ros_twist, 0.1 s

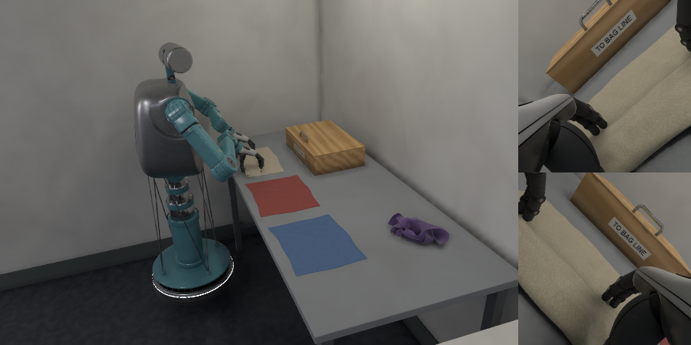R 387 -91 17, 6 0 -100, 100 1 6, 80, tips 15 -1 125, 21 95 125, 4 94 125. L 395 99 18, 5 0 -100, -100 -1 -5, 80, tips 15 1 124, 21 -94 125, 4 -94 125. Base. Camera -16 -2028 963, 20 87 -44, 96 -26 -8

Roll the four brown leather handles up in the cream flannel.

right_twist: {linear: {x: 0.000, y: 0.000, z: 0.000}, angular: {x: 0.00, y: 0.00, z: 0.00}}
right_gripper: {position: 0.080}
right_thumb: {thumb_x: 0.000, thumb_y: 0.000, thumb_z: 0.000}
right_index: {index_x: 0.000, index_y: 0.000, index_z: 0.000}
right_middle: {middle_x: 0.000, middle_y: 0.000, middle_z: 0.000}
left_twist: {linear: {x: 0.000, y: 0.000, z: 0.000}, angular: {x: 0.00, y: 0.00, z: 0.00}}
left_gripper: {position: 0.081}
left_thumb: {thumb_x: 0.000, thumb_y: 0.000, thumb_z: 0.000}
left_index: {index_x: 0.000, index_y: 0.000, index_z: 0.000}
left_middle: {middle_x: 0.000, middle_y: 0.000, middle_z: 0.000}
cmd_vel: {linear: {x: 0.000, y: 0.000}, angular: {z: 0.00}}
